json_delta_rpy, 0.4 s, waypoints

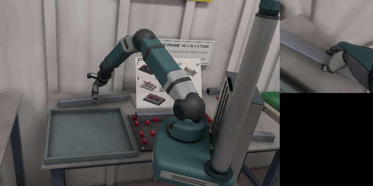R 571 -407 878, 3 30 -95, 47 -84 -25, 36, tips 15 30 124, 21 80 125, 4 83 125. Base. Camera 104 852 1606, 15 -88 -44, -97 -22 11

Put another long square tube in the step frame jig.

{"arm": {"position": {"x": -10.2, "y": 23.8, "z": 1.7}, "rotation": {"roll": 9.7, "pitch": 11.1, "yaw": 2.4}, "grip": 0.22, "thumb": {"thumb_x": 3.4, "thumb_y": 26.5, "thumb_z": -9.9}, "index": {"index_x": -1.2, "index_y": -19.7, "index_z": -2.9}, "middle": {"middle_x": 0.0, "middle_y": -12.1, "middle_z": -1.5}}}
